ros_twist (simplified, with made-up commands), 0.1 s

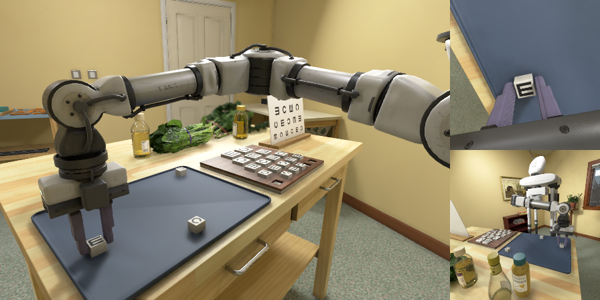R 672 312 25, 0 0 -100, -6 -100 0, 29. Base. Camera 284 430 288, 63 -72 -29, -75 -66 1

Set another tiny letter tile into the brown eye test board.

twist: {linear: {x: 0.000, y: 0.000, z: 0.000}, angular: {x: 0.00, y: 0.00, z: 0.00}}
gripper: {position: 0.000}
cmd_vel: {linear: {x: 0.000, y: 0.000}, angular: {z: 0.00}}
